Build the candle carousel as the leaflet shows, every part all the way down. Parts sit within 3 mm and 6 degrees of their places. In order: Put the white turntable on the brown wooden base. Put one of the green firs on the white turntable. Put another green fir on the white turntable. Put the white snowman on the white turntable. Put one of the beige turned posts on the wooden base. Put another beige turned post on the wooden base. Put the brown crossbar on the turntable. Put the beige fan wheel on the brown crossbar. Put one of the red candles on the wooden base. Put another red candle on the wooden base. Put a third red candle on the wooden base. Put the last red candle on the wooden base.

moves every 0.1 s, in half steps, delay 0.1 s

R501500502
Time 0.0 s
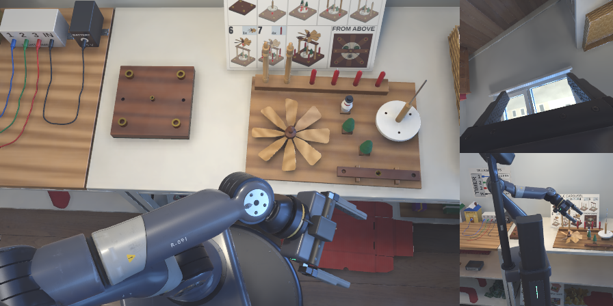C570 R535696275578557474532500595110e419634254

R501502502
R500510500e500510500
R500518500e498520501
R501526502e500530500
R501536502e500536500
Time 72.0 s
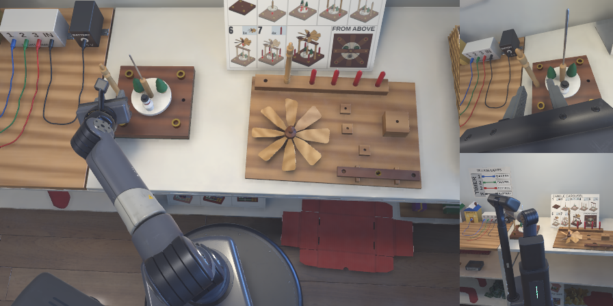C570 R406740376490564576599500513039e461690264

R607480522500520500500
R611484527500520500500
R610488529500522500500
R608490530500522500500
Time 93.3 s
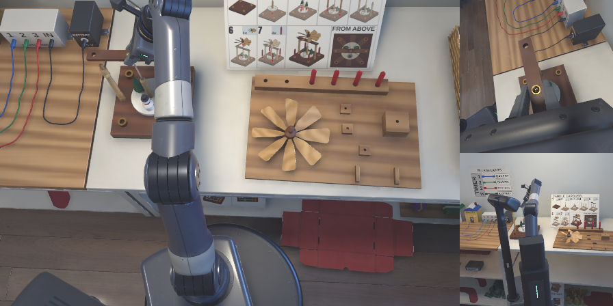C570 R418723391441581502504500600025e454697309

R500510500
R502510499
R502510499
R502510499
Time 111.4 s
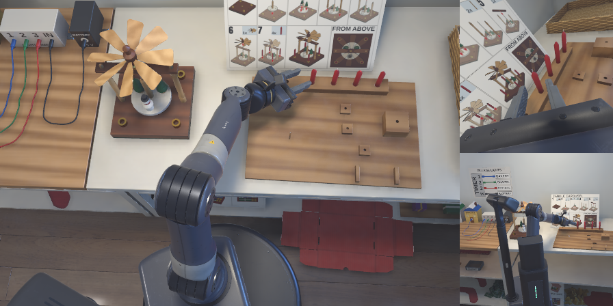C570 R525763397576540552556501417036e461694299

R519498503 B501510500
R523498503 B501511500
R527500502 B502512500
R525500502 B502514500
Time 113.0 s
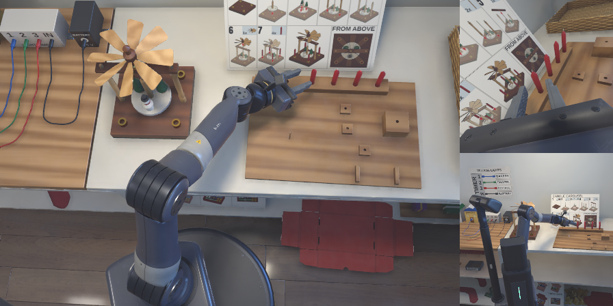C570 R525763397576540552556501417036e447698303

R528498504 B502515500
R526498504 B501514500
R525498502 B501513500
R525500502 B501512500
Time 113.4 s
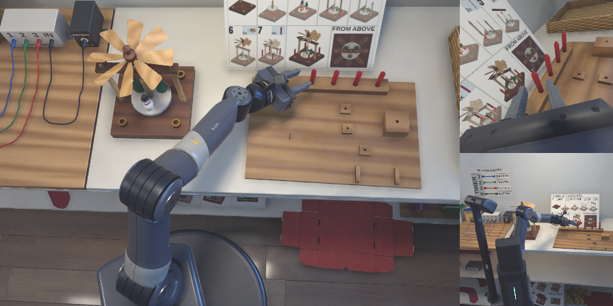C570 R525763397576540552556500417036e443700303

R521500504 B501510500
R518498501 B501509500
R515500500 B501508500
R512498502 B501507500
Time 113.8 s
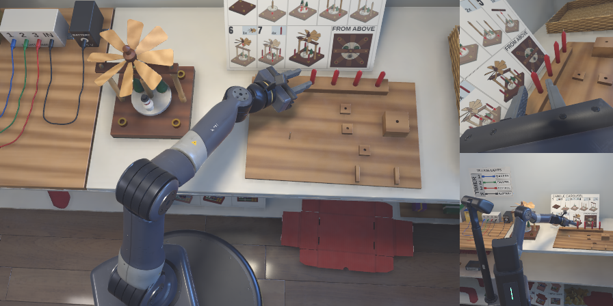C570 R526763397576540552556500417036e441701304

R512498502 B501506500
R509498501 B501504500
B500502500
R502500499
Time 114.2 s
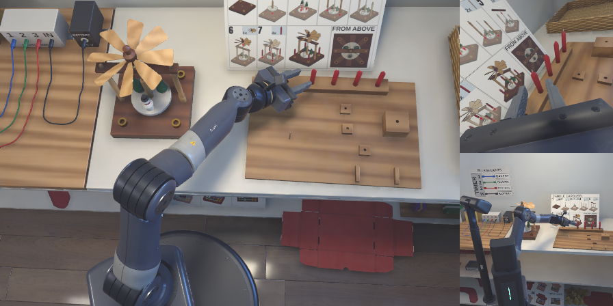C570 R525763397576540552556500417036e440702304

hold
hold
hold
R509504505
R519510514
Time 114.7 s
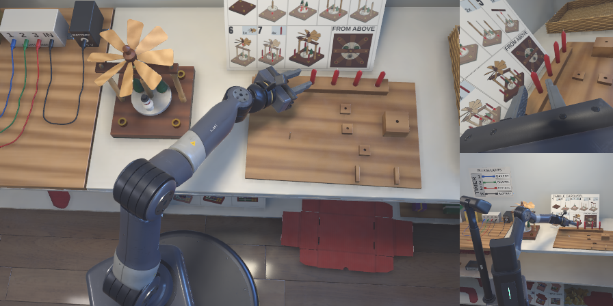C570 R525763397576540552556500417036e440702304

R525514518
R525514518
R524512516
R521510515
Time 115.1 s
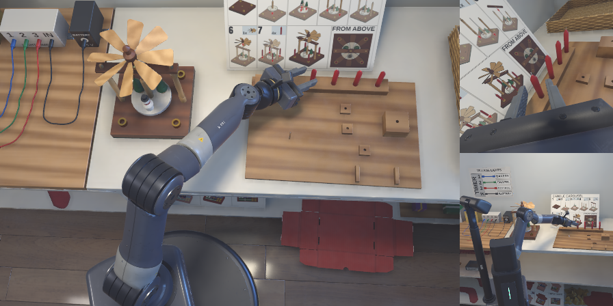C570 R530766401576540552556500417036e443705308

R515506511
R509506507
R503500503
hold
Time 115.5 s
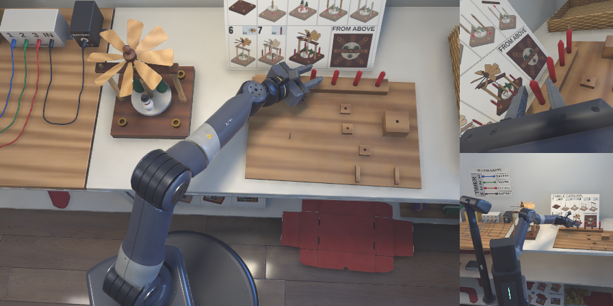C570 R534768403576540552556500417036e446708311

hold
R499498498499500498472
hold
R500500500
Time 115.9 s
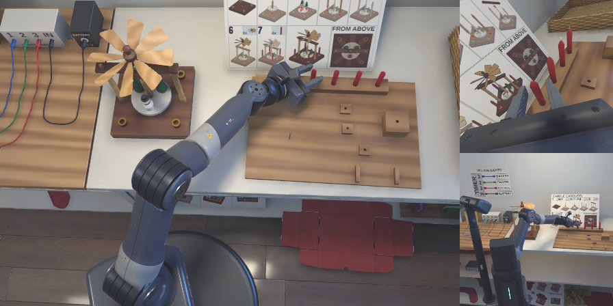C570 R534768404576540551556500417031e446708311

hold
hold
hold
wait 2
R499490498
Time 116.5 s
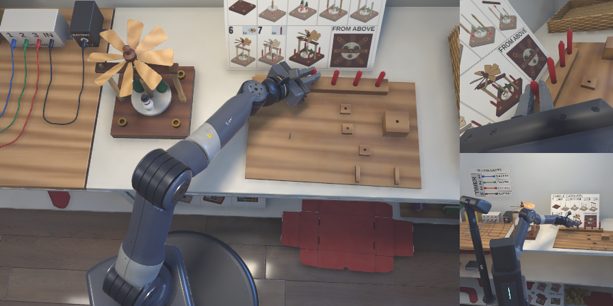C570 R534768404576540551556500417012e446708311

R499480498
R499468498
R497460497
R488454488
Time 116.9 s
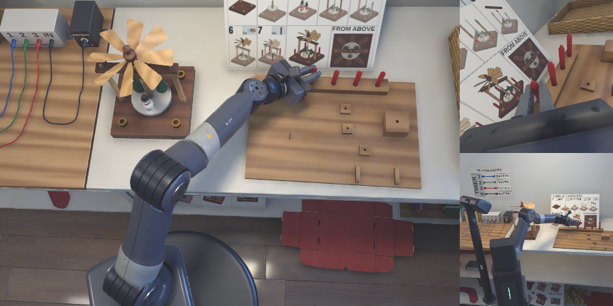C570 R534764404576540551556500417012e446707310

R474456474
R452464453
R435476434
R427486425500502500500
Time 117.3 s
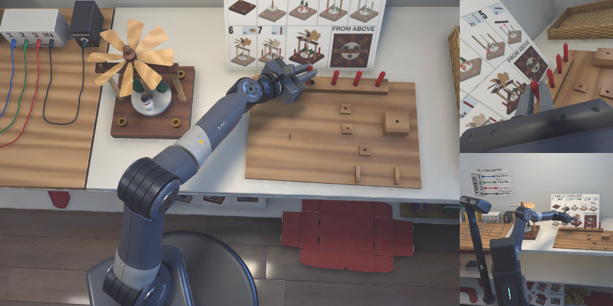C570 R529756398576540552556500417012e440701303

R422496422
R415500427
R410500436501502502500
R404502447501504502500
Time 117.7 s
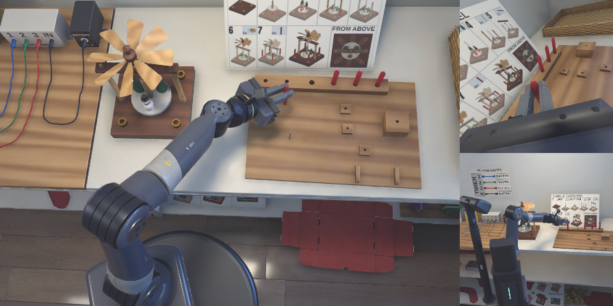C570 R512754382576539551556500417012e428693288

R398502459498504501500
R394502469498504501500
R393500478500506500500
R392500487500506500500
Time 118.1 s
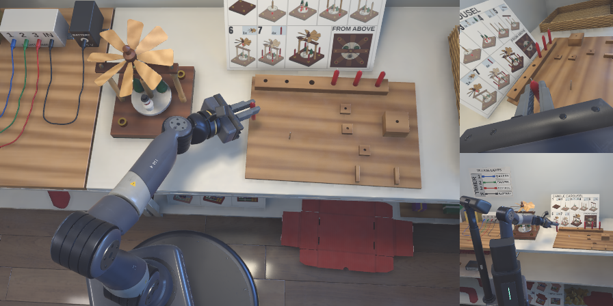C570 R490754372578540549554500416012e418690275

R390500492500506500500
R390500497500506500500
R389500499500506500500
R390498503498506501500
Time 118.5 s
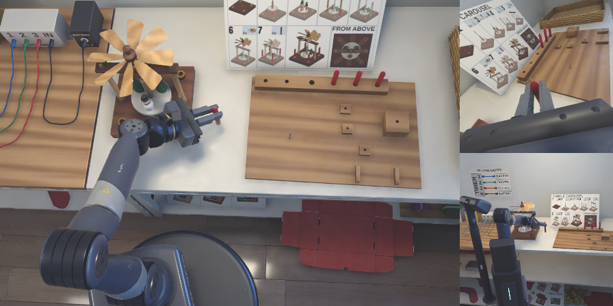C570 R466754370580539546550500413012e415690271

R390498507498506501500
R389500510500506500500
R390498512500506500500
R391498514500506500500
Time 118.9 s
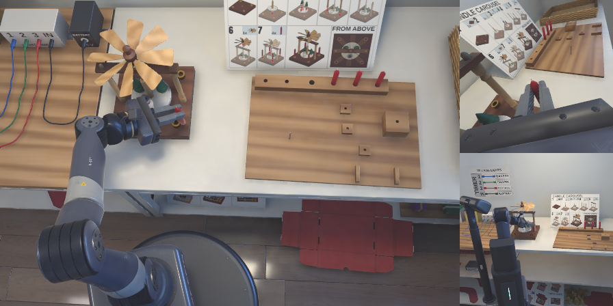C570 R443754371582540542546500411012e412690275

R391500515500506500500
R390500518500508500500
R391500520500508500500
R390500523500508500500
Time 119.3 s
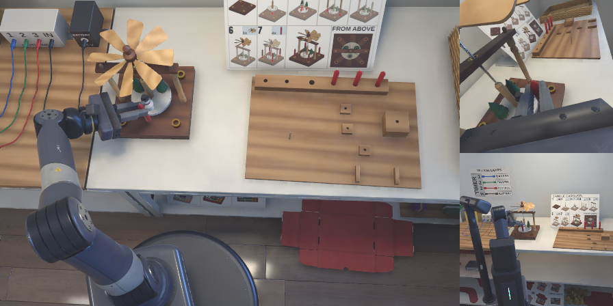C570 R419754373583540538541500409012e405692285

R392500526500508500500
R395500534500508500500
R402502539500508500500
R419502549501510502500
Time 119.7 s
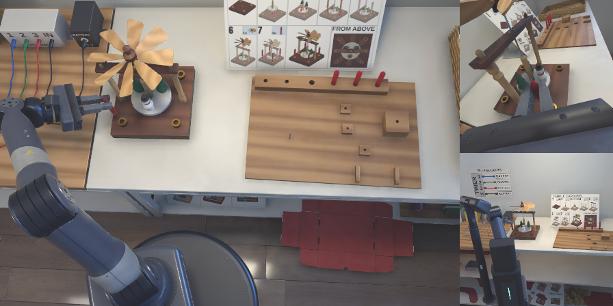C570 R396753379586540533536500407012e392698297

R442502559502510499500
R485504567502508499500
R521506571500506500500
R552504576500506500500
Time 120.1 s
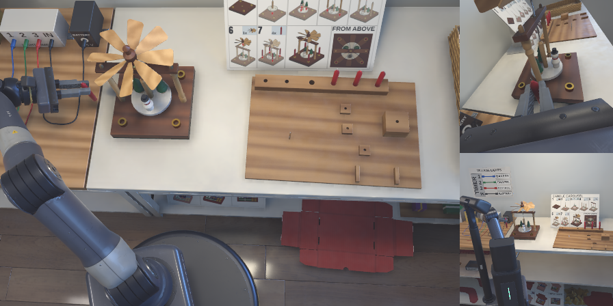C570 R383754391588540526529500404012e381709311

R566506579500508500500
R570510568500508500500
R565512555502508499500
R552510537502508499500
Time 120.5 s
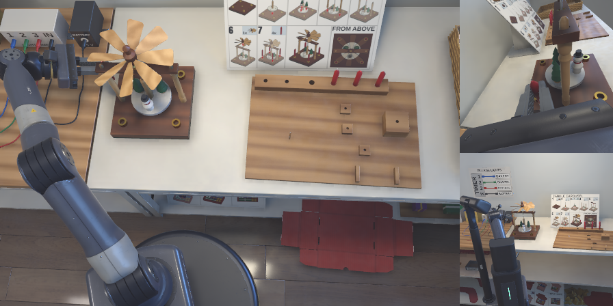C570 R395756407589541520523499403012e383717323

R536508518500506500500
R518504506501504502500
hold
R501500497500500500500
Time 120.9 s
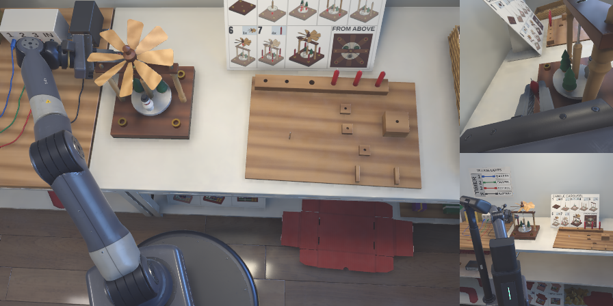C570 R403758413590541516518500402012e386720328

hold
hold
hold
R503500497
R502500495502500499500
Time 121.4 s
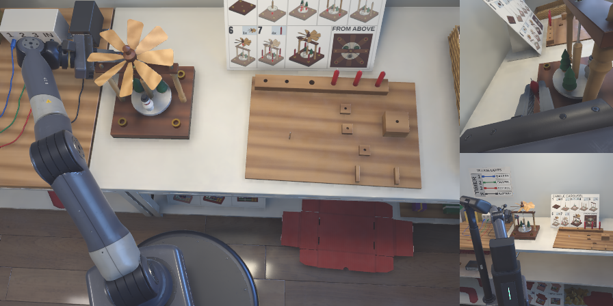C570 R403758413590541516518500402012e386720328

R502504495
R501508497
R501510497
R501510497
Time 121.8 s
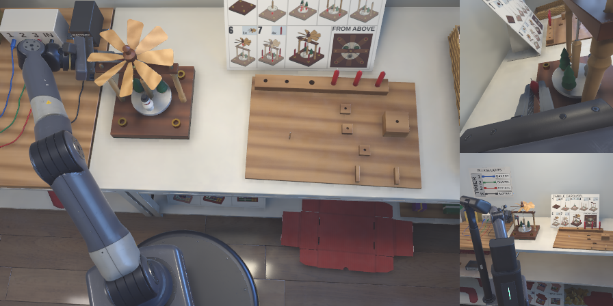C570 R403760412590540516518501402012e386720328

R501510497
R502510499
R504508498
R504508498
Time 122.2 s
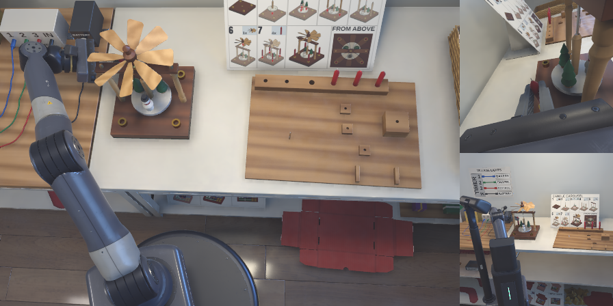C570 R403762412590540516518500402012e385721328

R501504497
hold
hold
R502500499498500501514
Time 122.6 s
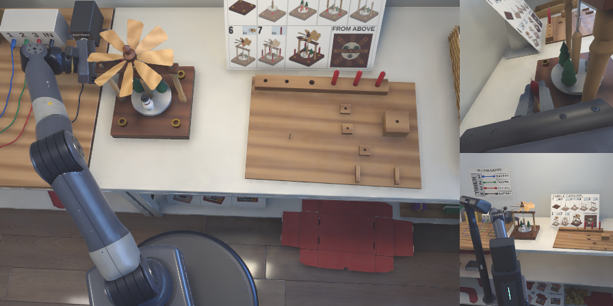C570 R403763412590540516518501402012e385721328

hold
hold
R501496497
hold
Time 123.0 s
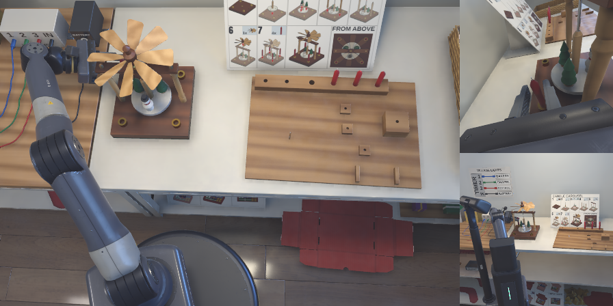C570 R403763412590540516518500402026e385721329

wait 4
R503498497
hold
hold
hold
